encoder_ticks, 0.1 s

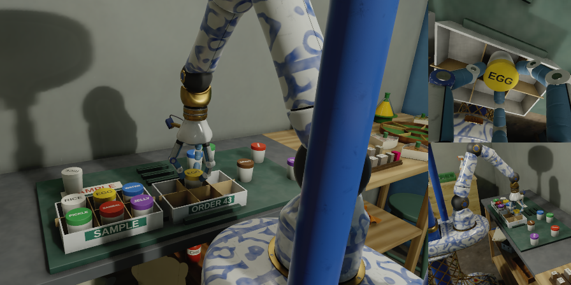R joints -23 21 -21 119 11 41 94, 452 37 85, 1 0 -100, -16 -99 0, 46, tips 0 -29 147, 29 17 147, -26 15 147. Torso joints 513. Base. Camera -250 398 453, 81 -48 -34, -50 -87 4
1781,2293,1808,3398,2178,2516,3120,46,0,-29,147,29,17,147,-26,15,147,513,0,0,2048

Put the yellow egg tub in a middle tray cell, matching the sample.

1785,2302,1812,3403,2184,2501,3113,31,0,-25,145,22,13,145,-20,11,145,513,0,0,2048
